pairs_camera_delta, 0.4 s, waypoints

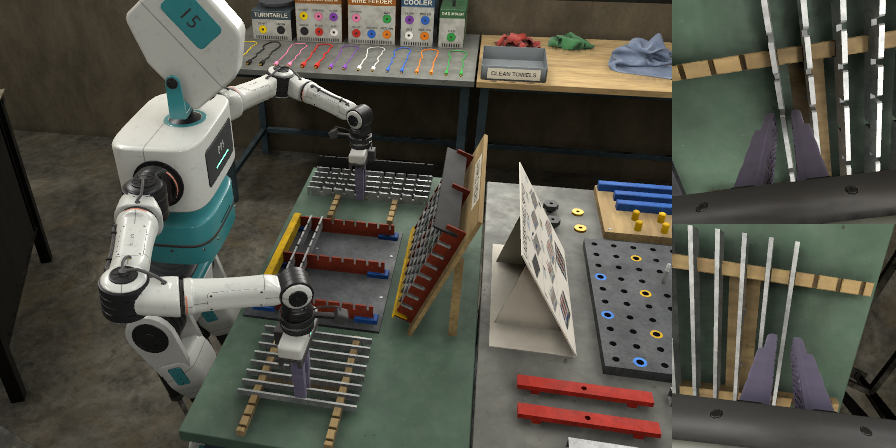R -69 334 1372, 2 84 54, -22 53 -82, 18. L 77 -94 2081, 3 84 54, 21 -53 82, 18. Base. Camera 1082, -2 -84 -54

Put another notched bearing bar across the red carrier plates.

R: position x=+0 y=+0 z=+0 | L: position x=+0 y=+0 z=+0 rotation rx=+0.5 ry=-0.1 rz=+0.4 grip=-18 | base forward=+0 left=+0 turn_left=+0.0
